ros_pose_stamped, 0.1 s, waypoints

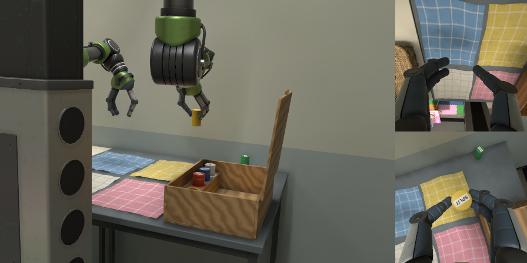R 577 -81 1038, 51 -9 -86, -18 -98 0, 27, tips 0 -22 145, 12 21 146, -12 22 147. L 574 219 1015, 0 0 -100, -1 -100 0, 44, tips 0 31 146, 12 -30 147, -12 -30 147. Base. Camera -590 -529 1200, 92 35 -18, 36 -93 5
right_pose: {position: {x: 0.5770, y: -0.0806, z: 1.0376}, orientation: {x: 0.959, y: -0.086, z: 0.268, w: 0.022}}
right_gripper: {position: 0.0265}
right_thumb: {thumb_x: 0.0000, thumb_y: -0.0221, thumb_z: 0.1449}
right_index: {index_x: 0.0115, index_y: 0.0214, index_z: 0.1463}
right_middle: {middle_x: -0.0115, middle_y: 0.0216, middle_z: 0.1467}
left_pose: {position: {x: 0.5745, y: 0.2193, z: 1.0150}, orientation: {x: -1.000, y: 0.003, z: 0.001, w: 0.001}}
left_gripper: {position: 0.0436}
left_thumb: {thumb_x: 0.0000, thumb_y: 0.0309, thumb_z: 0.1456}
left_index: {index_x: 0.0115, index_y: -0.0298, index_z: 0.1468}
left_middle: {middle_x: -0.0115, middle_y: -0.0298, middle_z: 0.1468}
base: {forward: 0.0000, left: 0.0000, turn_left: 0.000}

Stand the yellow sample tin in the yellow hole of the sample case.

right_pose: {position: {x: 0.5833, y: -0.0804, z: 1.0356}, orientation: {x: 0.959, y: -0.087, z: 0.269, w: 0.022}}
right_gripper: {position: 0.0120}
right_thumb: {thumb_x: 0.0000, thumb_y: -0.0122, thumb_z: 0.1419}
right_index: {index_x: 0.0115, index_y: 0.0133, index_z: 0.1440}
right_middle: {middle_x: -0.0115, middle_y: 0.0122, middle_z: 0.1438}
left_pose: {position: {x: 0.5808, y: 0.2196, z: 1.0130}, orientation: {x: -1.000, y: 0.005, z: -0.001, w: 0.001}}
left_gripper: {position: 0.0430}
left_index: {index_x: 0.0115, index_y: -0.0305, index_z: 0.1467}
left_middle: {middle_x: -0.0115, middle_y: -0.0305, middle_z: 0.1467}
base: {forward: -0.0136, left: -0.0427, turn_left: -0.003}
